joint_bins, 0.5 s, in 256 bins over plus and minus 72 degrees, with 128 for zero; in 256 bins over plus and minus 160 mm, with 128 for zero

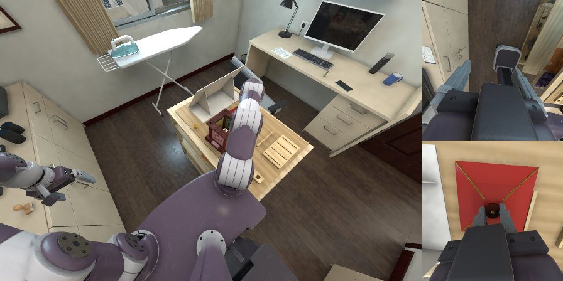R joints 54 69 14 48 -9 35 26, 392 -675 80, 7 -24 -97, -96 -28 0, 31. L joints 17 11 17 109 0 44 -17, 392 289 302, 0 0 -100, 0 -100 0, 94. Torso joints 842. Base. Head -38 60. Camera -5 -43 851, 39 -31 -87, -61 -79 0

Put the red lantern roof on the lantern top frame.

128 106 126 139 131 140 122 58 128 128 128 128 128 128 128 255 128 128 128 128 128 128
